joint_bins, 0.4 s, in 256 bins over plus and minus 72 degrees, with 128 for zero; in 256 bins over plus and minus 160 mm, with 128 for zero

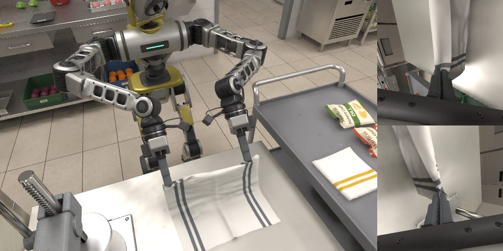R joints 102 20 -105 72 -116 56 -26, 682 -103 950, 72 0 -70, 70 0 72, 2. L joints 88 26 -83 75 51 -66 -51, 681 135 949, 72 0 -69, -67 27 -69, 2. Torso joints 316. Camera 1062 -130 1498, -71 18 -68, 30 95 -6

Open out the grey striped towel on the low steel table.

121 134 127 143 143 140 128 10 121 135 123 144 144 115 127 3 128
